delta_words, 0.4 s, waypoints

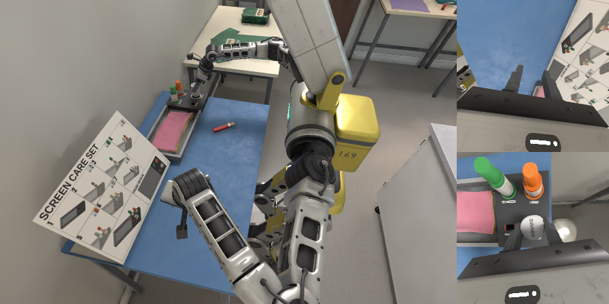R -167 754 1052, -47 88 2, 4 0 100, 42. L -126 630 322, -24 93 26, -93 -30 21, 40. Base. Camera 839, 0 77 64, 100 0 0

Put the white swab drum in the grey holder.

R left 1 down 7 near 1 tipaway 0 close 10 B500500500
